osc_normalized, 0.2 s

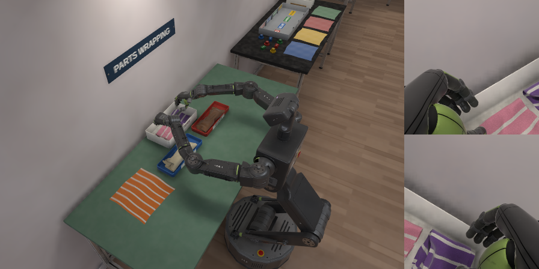R 739 -128 138, 22 9 -97, 98 0 22, 41, tips 15 18 124, 21 75 126, 4 75 125, -12 76 122, -28 78 109. L 736 57 144, 23 -28 -93, -96 9 -26, 29, tips 15 -25 124, 21 -69 125, 4 -69 125, -13 -69 122, -28 -71 109. Base. Camera -160 1021 1407, 37 -58 -73, -85 -53 -1

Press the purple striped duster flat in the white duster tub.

[0.003, -0.001, -0.001, 0.000, 0.000, 0.000, 0.14, 0.000, 0.000, 0.000, 0.000, 0.000, 0.000, 0.000, 0.000, 0.000, 0.000, 0.000, 0.000, 0.000, 0.000, 0.000, 0.000, 0.000, 0.000, 0.000, 0.000, 0.000, 0.40, 0.000, 0.000, 0.000, 0.000, 0.000, 0.000, 0.000, 0.000, 0.000, 0.000, 0.000, 0.000, 0.000, 0.000, 0.000, 0.000, 0.000, 0.000]
